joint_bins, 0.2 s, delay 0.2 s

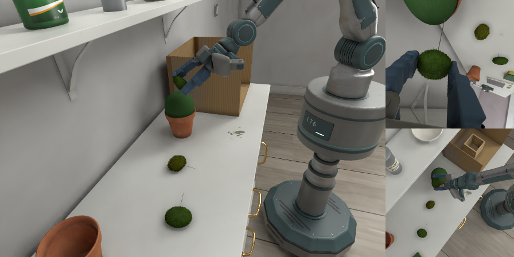R joints 8 25 107 9 -4 -28, 734 -100 253, 77 -12 -62, -6 96 -26, 63. Torso joints 237. Camera 994 545 563, -33 -76 -56, -90 43 -6

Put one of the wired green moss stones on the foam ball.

132 132 127 143 96 131 150 128
